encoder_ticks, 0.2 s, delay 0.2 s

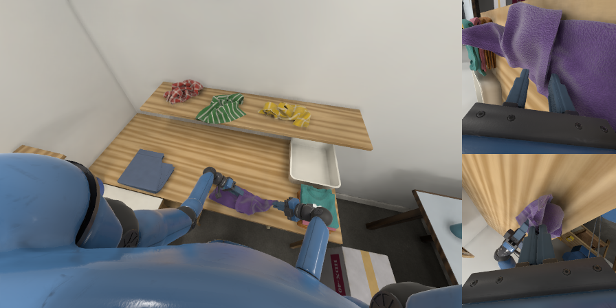R joints 18 -13 102 46 -86 -150, 398 -148 904, 27 67 -69, -67 -39 -64, 4. L joints 2 11 57 52 -81 -22, 445 53 820, -7 -78 -62, 6 61 -79, 34. Torso joints 801. Base. Camera 99 18 1716, 56 14 -82, 24 -97 0
2247,1899,3205,2572,1073,344,4,2068,2168,2692,2642,1124,1792,34,801,0,0,2048

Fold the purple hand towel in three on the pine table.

2248,1899,3205,2572,1073,345,5,2057,2167,2693,2646,1132,1799,34,801,0,0,2048
